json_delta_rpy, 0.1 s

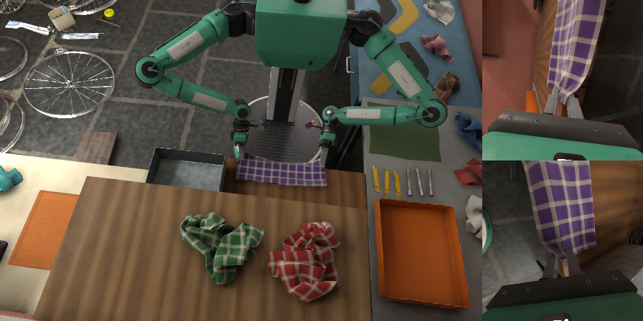R 481 -165 21, 53 10 -84, 84 -1 54, 18. L 468 173 15, 92 -11 -39, -39 0 -92, 18. Base. Camera 1162 -67 1277, -46 -7 -88, -13 99 -1

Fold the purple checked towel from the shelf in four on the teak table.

{"right": {"position": {"x": 0.0, "y": -0.9, "z": 0.1}}, "left": {"position": {"x": -0.6, "y": -0.5, "z": 0.2}}}
